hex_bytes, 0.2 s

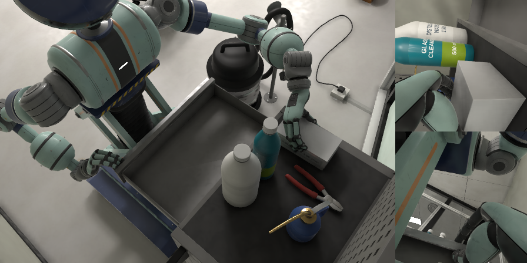R -340 1025 506, 96 -9 -25, -8 -100 4, 8, tips 15 34 124, 20 56 126, 4 58 122, -13 67 121. L 246 918 517, 52 68 -52, 65 8 75, 87, tips 14 1 125, 20 -103 124, 4 -98 127, -12 -97 122. Camera 1080, -7 86 51, 100 8 0

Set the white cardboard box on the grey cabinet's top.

7F27FC81B800800800FF48008008008008008008008008008008008008048078088008008004057F689980C8027A77FB7F879580B800800800
